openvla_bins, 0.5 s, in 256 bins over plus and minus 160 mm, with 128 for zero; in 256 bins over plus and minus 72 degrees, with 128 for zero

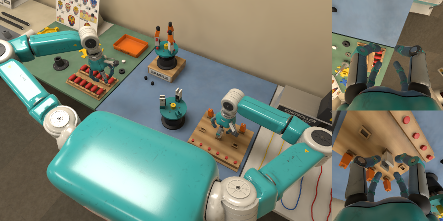R 252 84 962, 1 57 82, -85 -43 31, 45, tips 0 -29 124, 30 0 123, 0 29 123, -29 0 123. L -288 -154 976, 2 57 82, 48 72 -51, 44, tips 0 29 123, 29 0 123, 0 -29 123, -29 0 123. Base. Camera 932, -2 -57 -82

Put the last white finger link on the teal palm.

128 145 152 128 128 128 49 128 137 128 119 128 128 128 122 128 136 128 128 128 128 128 128 128 128 90 128 128 128 128 128 128 128 128 128 128 128 128 128 128 128
